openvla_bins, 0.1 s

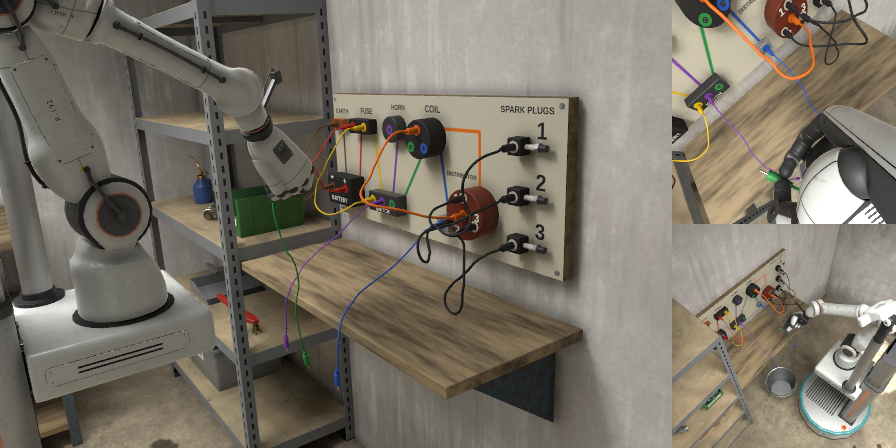R -125 -89 1365, -25 36 90, 80 59 -2, 0, tips 25 53 155, 27 78 157, 9 64 89, -15 61 79, -31 60 72. Base. Camera 1315, -7 -96 -26

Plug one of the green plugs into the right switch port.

133 136 137 127 135 133 0 128 128 128 128 128 128 128 128 128 128 128 128 128 128 128 128 128 128
